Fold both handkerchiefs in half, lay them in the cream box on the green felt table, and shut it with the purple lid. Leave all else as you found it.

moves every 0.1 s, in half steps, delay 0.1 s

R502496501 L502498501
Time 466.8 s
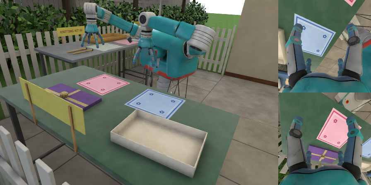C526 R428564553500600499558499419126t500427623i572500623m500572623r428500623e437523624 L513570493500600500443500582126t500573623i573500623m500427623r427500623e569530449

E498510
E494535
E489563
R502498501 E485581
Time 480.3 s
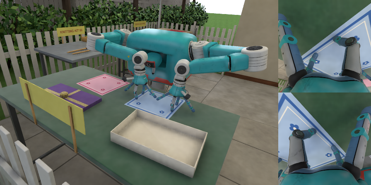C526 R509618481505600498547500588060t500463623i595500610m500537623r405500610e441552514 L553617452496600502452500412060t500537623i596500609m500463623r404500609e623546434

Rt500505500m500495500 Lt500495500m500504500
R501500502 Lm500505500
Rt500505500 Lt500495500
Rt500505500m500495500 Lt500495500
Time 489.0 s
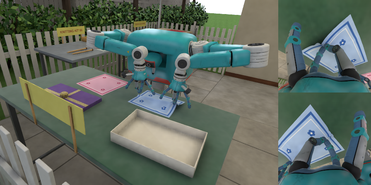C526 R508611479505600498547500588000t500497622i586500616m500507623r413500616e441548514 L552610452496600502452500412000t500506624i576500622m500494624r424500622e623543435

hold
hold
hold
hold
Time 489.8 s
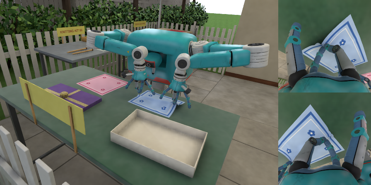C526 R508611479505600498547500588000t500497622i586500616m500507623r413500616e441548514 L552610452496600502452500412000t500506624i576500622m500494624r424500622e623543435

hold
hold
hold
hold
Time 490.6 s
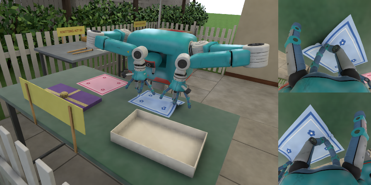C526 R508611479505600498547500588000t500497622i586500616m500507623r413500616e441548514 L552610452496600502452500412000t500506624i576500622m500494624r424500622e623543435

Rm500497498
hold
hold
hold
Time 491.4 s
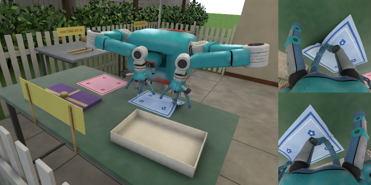C526 R508611479505600498547500588000t500497622i586500616m500507622r413500616e441548514 L552610452496600502452500412000t500506624i576500622m500494624r424500622e623543435

hold
hold
hold
hold
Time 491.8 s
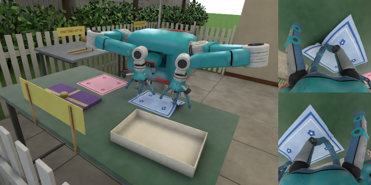C526 R508611479505600498547500588000t500497622i586500616m500507622r413500616e441548514 L552610452496600502452500412000t500506624i576500622m500494624r424500622e623543435

hold
hold
hold
hold
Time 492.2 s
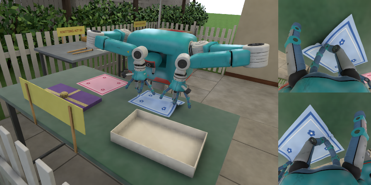C526 R508611479505600498547500588000t500497622i586500616m500507622r413500616e441548514 L552610452496600502452500412000t500506624i576500622m500494624r424500622e623543435

hold
hold
hold
hold
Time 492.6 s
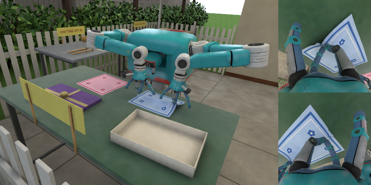C526 R508611479505600498547500588000t500497622i586500616m500507622r413500616e441548514 L552610452496600502452500412000t500506624i576500622m500494624r424500622e623543435

hold
hold
hold
hold
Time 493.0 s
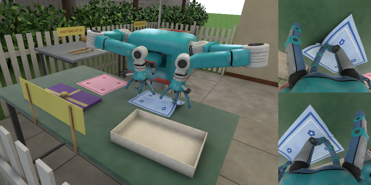C526 R508611479505600498547500588000t500497622i586500616m500507622r413500616e441548514 L552610452496600502452500412000t500506624i576500622m500494624r424500622e623543435

hold
hold
hold
hold
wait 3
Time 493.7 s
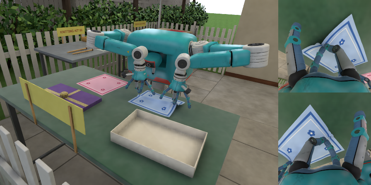C526 R508611479505600498547500588000t500497622i586500616m500507622r413500616e441548514 L552610452496600502452500412000t500506624i576500622m500494624r424500622e623543435

hold
hold
hold
hold
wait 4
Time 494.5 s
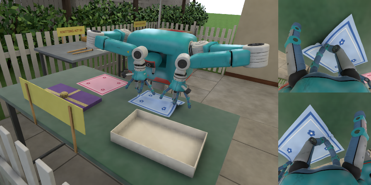C526 R508611479505600498547500588000t500497622i586500616m500507622r413500616e441548514 L552610452496600502452500412000t500506624i576500622m500494624r424500622e623543435

hold
hold
hold
hold
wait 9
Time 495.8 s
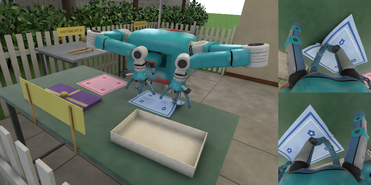C526 R508611479505600498547500588000t500497622i586500616m500507622r413500616e441548514 L552610452496600502452500412000t500506624i576500622m500494624r424500622e623543435

hold
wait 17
Rt500499500i501500499m500499499r499500500
Rt500488502i505500497m500509501r496500497
Rt500478501i508500494m500520501r492500494
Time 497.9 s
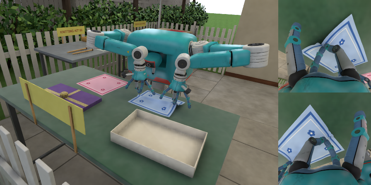C526 R508611479505600498547500588001t500494623i587500615m500508622r411500615e441548514 L552610452496600502452500412000t500506624i576500622m500494624r424500622e623543435

Rt500478500i508500494m500523501r496500496
Rt500483499i506500495r495500496
Rm500509500r495500496
Rt500496500
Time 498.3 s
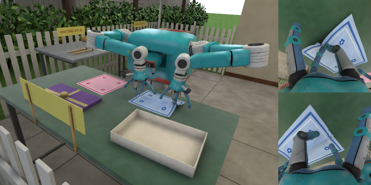C526 R508611479505600498547500588046t500470623i595500609m500529623r405500610e441548514 L552610452496600502452500412000t500506624i576500622m500494624r424500622e623543435

Rt500499500m500501500
Rt500501500
Rm500499500
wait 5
R503510508 L501508502
R508522514 L502516503
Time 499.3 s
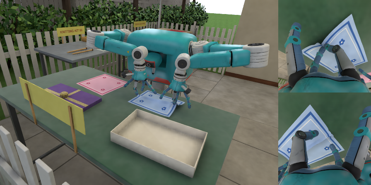C526 R508611479505600498547500588046t500470623i596500609m500529623r404500609e441549514 L552611452496600502452500412000t500506624i576500622m500494624r424500622e623543435

R509524516 L502516503502498499500
R506520513 L501512502
R503516508 L500506500
R501512502
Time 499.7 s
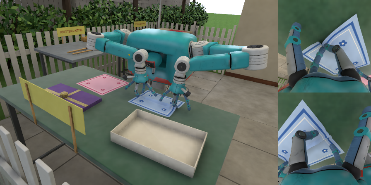C526 R509617482505600498547500588046t500470623i596500609m500529623r404500609e442552514 L552614452497600503453501412000t500506624i576500622m500494624r424500622e623545434

R500506500
hold
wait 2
R501500502t500504500m500496500
hold
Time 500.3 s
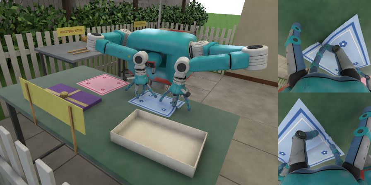C526 R509618482505600498547500588045t500470623i596500609m500529623r404500609e442552514 L552614452497600503453501412000t500506624i576500622m500494624r424500622e623545434

R500500500t500504500m500496500
Rt500504500m500496500
Rt500504500m500495500
Rt500504500
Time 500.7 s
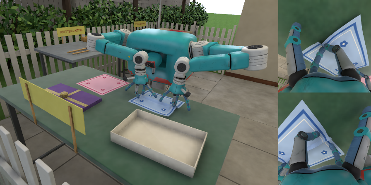C526 R509618482505600498547499588038t500476623i596500609m500527623r404500609e442552514 L552614452497600503453501412000t500506624i576500622m500494624r424500622e623545434

Rt500504500m500495500
Rt500504500m500495500
Rt500504500m500495500
Rt500504500m500495500
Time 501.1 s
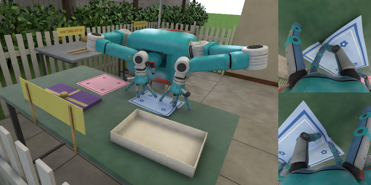C526 R510618482505600498547499588030t500481623i596500609m500524623r404500609e442552514 L552614452497600503453501412000t500506624i576500622m500494624r424500622e623545434

Rt500504501m500495500
Rt500504501m500495500
Rt500505500m500494500
Rt500506500m500494500
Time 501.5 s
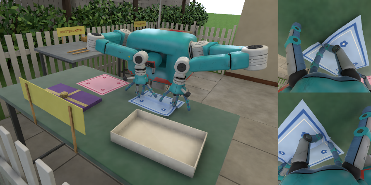C526 R509618482505600498547500588021t500485624i596500609m500520623r404500609e442552514 L552614452497600503453501412000t500506624i576500622m500494624r424500622e623545434

Rt500506500m500494500
Rt500505500m500494500
Rt500506499m500494499
Rt500506499m500493499
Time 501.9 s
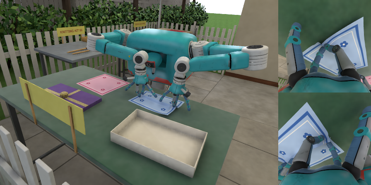C526 R509618482505600498547500588010t500492624i596500609m500515624r404500609e442552514 L552614452497600503453501412000t500506624i576500622m500494624r424500622e623545434

Rt500506500
Rt500505500m500495500
Rt500505500m500495500
Rt500500499m500494500
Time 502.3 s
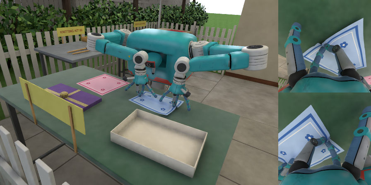C526 R509618482505600497547500588000t500497624i596500609m500511624r404500609e442552514 L552614452497600503453501412000t500506624i576500622m500494624r424500622e623545434

Rt500504498m500495498
Rt500511494i497500502m500487493r501500501
Rt500517491i495500504m500481488r504500503
Rt500518489i495500504m500478485r506500505
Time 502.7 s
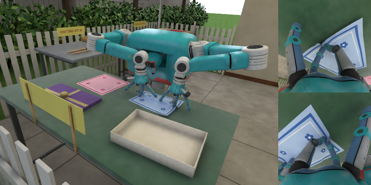C526 R509617482505600498547500588000t500497624i594500610m500510624r405500610e442552514 L552614452497600503453501412000t500506624i576500622m500494624r424500622e623545434

Ri495500504r506500504
Ri495500504r505500504
Ri494500504r506500504
Ri494500504m500477486r506500504
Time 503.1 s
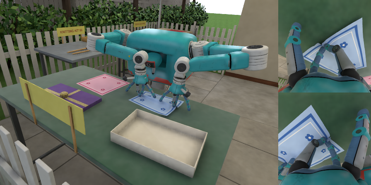C526 R509617482505600497547500588000t500498624i589500615m500510624r411500615e442552514 L552614452497600503453501412000t500506624i576500622m500494624r424500622e623545434

Ri494500504
Ri494500503r505500503
Ri494500503r505500503
Ri494500503
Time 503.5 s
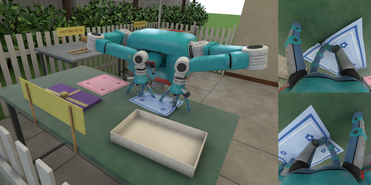C526 R509617482505600497547500588000t500498624i581500619m500510624r418500619e442552514 L552614452497600503453501412000t500506624i576500622m500494624r424500622e623545434

Ri495500502
hold
R500498500i498500501 L501494502
R498484497 L501488502
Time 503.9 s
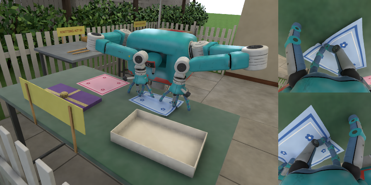C526 R509617482505600498547500588000t500498624i576500621m500510624r421500621e442552514 L552614452497600503453501412000t500506624i576500622m500494624r424500622e623545434

R497470492 L501482502
R496464491 L501480502
R495470493 L501484502
R498482497 L500490500
